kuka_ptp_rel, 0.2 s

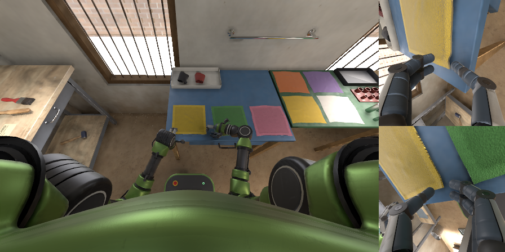R joints 15 -14 110 69 -81 100, 441 -138 803, 23 46 -86, -39 -77 -51, 26, tips 0 -22 146, 12 21 147, -12 21 147. L joints -24 -18 122 -2 -97 17, 430 100 801, 72 -9 -69, -68 9 -73, 29, tips 0 25 146, 12 -21 147, -12 -21 147. Torso joints 589. Base. Head 0 63. Camera 95 0 1575, 45 0 -89, 0 -100 0

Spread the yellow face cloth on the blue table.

R: PTP_REL {A1 -1.00, A2 0.78, A3 2.20, A4 -2.40, A5 -1.66, A6 3.32}
R: GRIP(26.0)
L: PTP_REL {A1 -0.83, A2 0.23, A3 1.39, A4 -0.47, A5 -1.36, A6 2.32}
L: GRIP(27.1)
L: SET_thumb({thumb_x 0.0, thumb_y -1.5, thumb_z -0.9})
